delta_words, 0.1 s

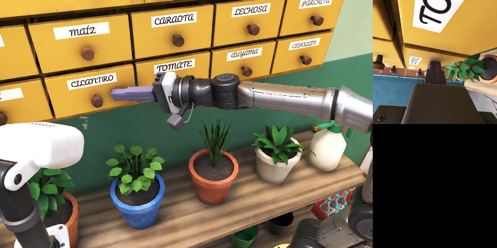R -143 365 563, -95 20 23, 23 97 11, 0. Camera 1662, 1 62 79, 100 -2 0

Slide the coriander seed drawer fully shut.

R left 1 away 5 tipaway 0 open 1
